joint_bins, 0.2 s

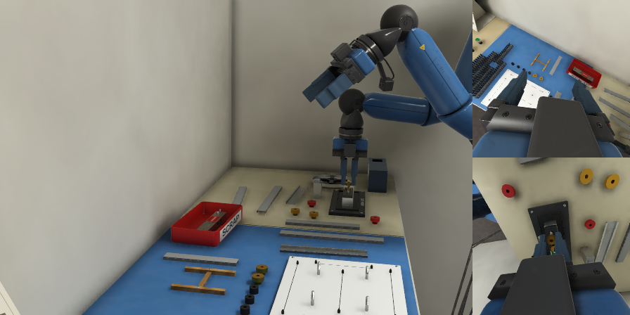R joints -28 11 87 0 -98 -68, 459 -17 90, 0 0 -100, 99 10 0, 18. L joints 26 2 140 0 -93 0, 480 409 371, 68 33 -66, 44 -90 0, 94. Torso joints 839. Base. Camera 266 1574 497, 31 -93 -21, -95 -32 0

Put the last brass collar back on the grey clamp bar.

128 128 123 128 133 128 0 128 128 128 128 128 128 254 128 128 128 128
